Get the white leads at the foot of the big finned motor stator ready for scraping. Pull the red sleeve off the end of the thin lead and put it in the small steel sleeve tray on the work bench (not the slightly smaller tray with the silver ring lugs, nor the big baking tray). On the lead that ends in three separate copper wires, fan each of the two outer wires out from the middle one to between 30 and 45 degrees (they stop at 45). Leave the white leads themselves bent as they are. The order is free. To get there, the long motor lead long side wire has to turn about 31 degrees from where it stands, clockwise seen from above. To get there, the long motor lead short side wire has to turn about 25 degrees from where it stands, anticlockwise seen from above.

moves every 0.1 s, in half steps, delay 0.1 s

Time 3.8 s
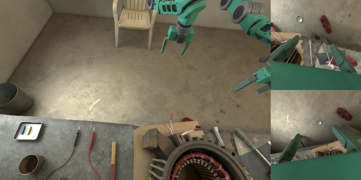C561 R562626382500600500600500492104e541598467 L648625322500600500600500492104e652583414

hold
B504497500
B514490500
B524483500
B526481500
B518487500
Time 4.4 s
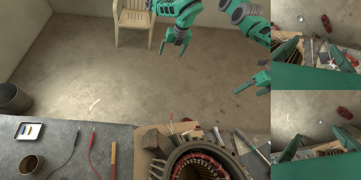C561 R557626376500600500600500492104e537598463 L644625316500600500600500492104e649583410

hold
hold
hold
hold
hold
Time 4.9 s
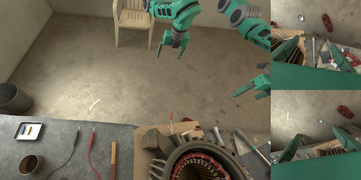C561 R554626373500600500600500492104e533598458 L641625313500600500600500492104e645583405

hold
R501500498498498501460 L500500500499504498460
R507502475493486504460 L498500499494522495500
R515502454488470508460 L496500499489544491500
R519504440485462511500 L496500499486556490500
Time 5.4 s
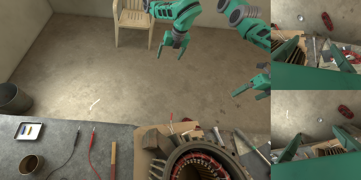C561 R555626371498600497600502498104e534599457 L641625313502600498598498483104e645583406

R521502437482462510500 L495500497486560488500
R521504437480462510460 L495502497486558488500
R521502437480462510460 L493500498486558488500
R523502437480460510460 L493500498486558488500
R523502437482462510460 L493500496486558488500
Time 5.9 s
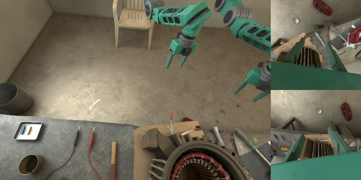C561 R560627355493598481594513531070e537604449 L639625313507598482576483438064e643589414

R523502437480462510460 L489500497486558490500
R523502437480462510464e508506485 L489500497486558490500e502516533
R523502439480460510500e506504486 L487500498486558488500e502514533
R523502439483460512500e507500488 L486500496486558488500e503514530
R523504439483462512500 L484498495486558488500e503514530
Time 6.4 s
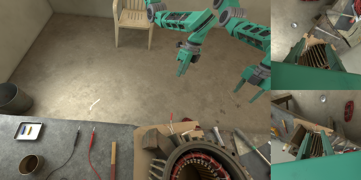C561 R566627339494593464578528557025e540605444 L637625312505594467534467412064e643594422

R525500438480462510500e503500491 L484498495486558488500e504514526
R525500438480462510500e504506486 L484498495485556484500e502508514
R525500438480460510500e503504491 L484500495483554480500e499516525
R525502438482460510500 L483498493482552474500
R526500440482460510500 L483498493481550470500
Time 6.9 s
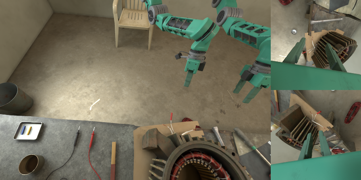C561 R572628324500586449552544573021e542606440 L633625310498589454484455412064e643597428

R526502440482462510500 L483498491480550468500
R528500439480462510500 L481498491481548470500
R529502437480460510500 L476498489481550470500
R531502436480460510500 L471498486480550468500
R533500436482460510500 L467498481480550468500
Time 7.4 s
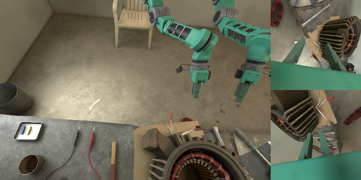C561 R580628308512578438521559578021e543605435 L627624308498580440437452438064e643601434

R536500439482462510500 L466496479481548470500
R536500441486470510500 L468498476481548470500
R538502447491478513500 L472498475481548470500
R544498447494482514500 L472500463485548465500
R547500448493484512500 L470498451491544463500
